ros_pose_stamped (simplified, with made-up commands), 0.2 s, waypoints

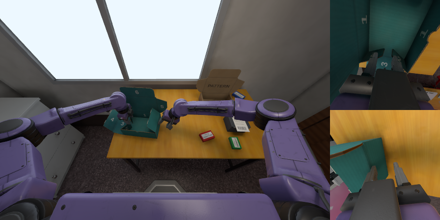R 492 6 842, 7 45 -89, -12 -88 -45, 49. L 530 238 840, 10 0 -99, -99 14 -10, 42. Base. Head 0 52. Camera 121 -5 1460, 62 0 -79, 0 -100 0
right_pose: {position: {x: 0.4925, y: 0.0065, z: 0.8423}, orientation: {x: -0.970, y: 0.067, z: -0.018, w: 0.233}}
right_gripper: {position: 0.0487}
left_pose: {position: {x: 0.5301, y: 0.2379, z: 0.8400}, orientation: {x: -0.655, y: 0.754, z: -0.035, w: 0.037}}
left_gripper: {position: 0.0418}
base: {forward: 0.0000, left: 0.0000, turn_left: 0.000}
head: {pan: 0.002, tilt: 0.906}

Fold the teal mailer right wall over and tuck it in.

right_pose: {position: {x: 0.4950, y: 0.0248, z: 0.8262}, orientation: {x: -0.987, y: 0.059, z: -0.065, w: 0.135}}
right_gripper: {position: 0.0521}
left_pose: {position: {x: 0.5308, y: 0.2391, z: 0.8272}, orientation: {x: -0.655, y: 0.754, z: -0.036, w: 0.031}}
left_gripper: {position: 0.0414}
base: {forward: 0.0000, left: 0.0000, turn_left: 0.001}
